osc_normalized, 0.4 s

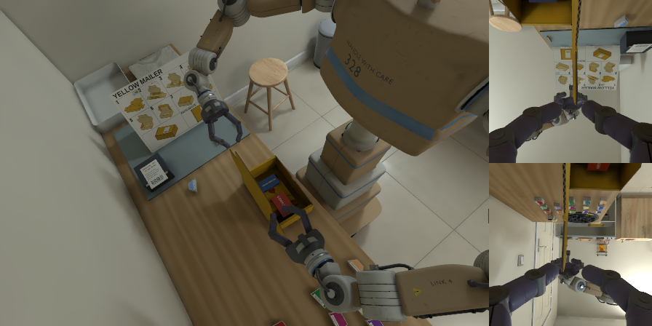R 473 -136 291, -2 94 -35, -100 -1 1, 22, tips 0 -20 145, 0 19 145. L 474 143 297, 0 -93 -36, 100 2 -4, 19, tips 0 19 145, 0 -16 145. Base. Camera 588 302 950, -14 -46 -88, -87 49 -11

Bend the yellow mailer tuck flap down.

[0.020, 0.003, 0.027, 0.012, 0.000, 0.002, 0.59, 0.000, -0.024, 0.011, 0.000, 0.038, 0.015, 0.016, -0.008, 0.007, -0.009, -0.022, -0.013, 0.58, 0.000, -0.003, 0.007, 0.000, 0.000, 0.000, 0.000, 0.000, 0.000]
